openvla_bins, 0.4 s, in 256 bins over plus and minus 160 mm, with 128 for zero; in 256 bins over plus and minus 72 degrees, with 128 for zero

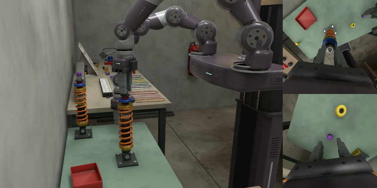R -109 139 1338, 1 96 27, -54 24 -81, 46. L -62 -19 1005, 0 96 27, 45 -24 86, 30. Base. Camera 1274, 0 -96 -28

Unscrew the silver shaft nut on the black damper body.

128 128 128 128 128 128 124 127 129 128 128 205 149 81 128 128 128
